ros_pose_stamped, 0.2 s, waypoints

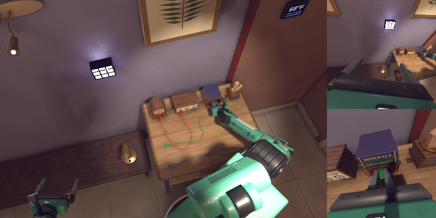R 525 -567 870, 73 -34 -59, -44 -90 -1, 17. L 501 366 1445, 68 -52 -53, -64 -76 -8, 110. Base. Camera 91 154 2381, 37 -26 -89, -64 -77 -5
right_pose: {position: {x: 0.5254, y: -0.5666, z: 0.8704}, orientation: {x: 0.869, y: -0.203, z: 0.442, w: 0.095}}
right_gripper: {position: 0.0166}
left_pose: {position: {x: 0.5011, y: 0.3658, z: 1.4450}, orientation: {x: 0.813, y: -0.319, z: 0.468, w: 0.134}}
left_gripper: {position: 0.1100}
base: {forward: 0.0000, left: 0.0000, turn_left: 0.000}

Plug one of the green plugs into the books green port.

right_pose: {position: {x: 0.5243, y: -0.5662, z: 0.8705}, orientation: {x: 0.867, y: -0.202, z: 0.445, w: 0.096}}
right_gripper: {position: 0.0286}
base: {forward: -0.0001, left: 0.0001, turn_left: 0.000}
